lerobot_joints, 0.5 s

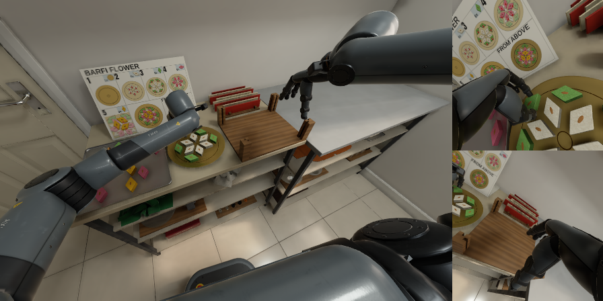R joints 24 134 -18 131 106 -41 39, 498 -347 229, 0 0 -100, 100 0 0, 96, tips 17 -13 122, 29 106 123, 6 107 125, -18 107 121. L joints 64 28 -62 83 32 -88 83, 683 38 45, 0 1 -100, -93 -36 0, 16, tips 16 -23 124, 25 -65 125, 6 -45 65, -13 -42 58. Torso joints 584. Camera 127 -20 497, 65 -17 -74, -25 -97 0
{"right_j1.pos": 24.3, "right_j2.pos": 134.1, "right_j3.pos": -18.1, "right_j4.pos": 131.1, "right_j5.pos": 106.4, "right_j6.pos": -40.6, "right_j7.pos": 38.9, "right_grip.pos": 100, "right_thumb_x.pos": 16.8, "right_thumb_y.pos": -12.7, "right_thumb_z.pos": 121.9, "right_index_x.pos": 29.1, "right_index_y.pos": 106.0, "right_index_z.pos": 123.5, "right_middle_x.pos": 5.6, "right_middle_y.pos": 107.0, "right_middle_z.pos": 124.6, "right_ring_x.pos": -18.0, "right_ring_y.pos": 106.8, "right_ring_z.pos": 121.1, "left_j1.pos": 64.4, "left_j2.pos": 28.0, "left_j3.pos": -61.9, "left_j4.pos": 82.8, "left_j5.pos": 32.2, "left_j6.pos": -88.4, "left_j7.pos": 83.0, "left_grip.pos": 16, "left_thumb_x.pos": 15.9, "left_thumb_y.pos": -22.9, "left_thumb_z.pos": 123.6, "left_index_x.pos": 25.2, "left_index_y.pos": -65.1, "left_index_z.pos": 124.7, "left_middle_x.pos": 5.6, "left_middle_y.pos": -44.8, "left_middle_z.pos": 65.3, "left_ring_x.pos": -13.5, "left_ring_y.pos": -42.3, "left_ring_z.pos": 58.0, "t1.pos": 584.5}

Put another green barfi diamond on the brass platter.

{"right_j1.pos": 24.3, "right_j2.pos": 134.1, "right_j3.pos": -18.1, "right_j4.pos": 131.1, "right_j5.pos": 106.4, "right_j6.pos": -40.6, "right_j7.pos": 38.9, "right_grip.pos": 100, "right_thumb_x.pos": 16.8, "right_thumb_y.pos": -12.7, "right_thumb_z.pos": 121.9, "right_index_x.pos": 29.1, "right_index_y.pos": 105.9, "right_index_z.pos": 123.5, "right_middle_x.pos": 5.6, "right_middle_y.pos": 107.0, "right_middle_z.pos": 124.6, "right_ring_x.pos": -18.0, "right_ring_y.pos": 106.8, "right_ring_z.pos": 121.1, "left_j1.pos": 64.2, "left_j2.pos": 28.0, "left_j3.pos": -61.8, "left_j4.pos": 82.7, "left_j5.pos": 32.0, "left_j6.pos": -88.1, "left_j7.pos": 83.2, "left_grip.pos": 0, "left_thumb_x.pos": 18.9, "left_thumb_y.pos": -30.9, "left_thumb_z.pos": 122.6, "left_index_x.pos": 24.2, "left_index_y.pos": -58.1, "left_index_z.pos": 122.7, "left_middle_x.pos": 5.6, "left_middle_y.pos": -44.8, "left_middle_z.pos": 65.2, "left_ring_x.pos": -13.2, "left_ring_y.pos": -41.5, "left_ring_z.pos": 58.4, "t1.pos": 584.5}
